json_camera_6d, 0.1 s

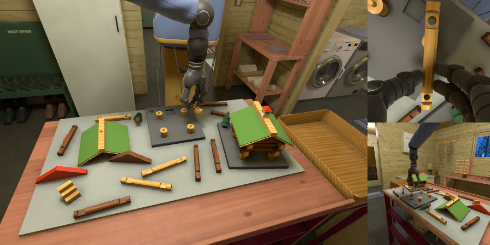R 40 -84 851, -4 76 65, 72 -43 55, 13, tips 0 -19 176, 15 17 178, -15 17 178. Base. Camera 617, 5 -76 -65
{"arm": {"position": [0.040, -0.084, 0.851], "rotation": [-0.697, -0.490, 0.523, 0.716, -0.434, 0.547], "gripper": 0.013, "thumb": [0.000, -0.019, 0.176], "index": [0.015, 0.017, 0.178], "middle": [-0.015, 0.017, 0.178]}, "base": [0.000, 0.000, 0.000]}

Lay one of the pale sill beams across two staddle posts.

{"arm": {"position": [0.004, -0.074, 0.833], "rotation": [-0.567, -0.558, 0.606, 0.822, -0.340, 0.456], "gripper": 0.000, "thumb": [0.000, -0.010, 0.172], "index": [0.015, 0.010, 0.175], "middle": [-0.015, 0.010, 0.175]}, "base": [0.000, 0.000, 0.000]}
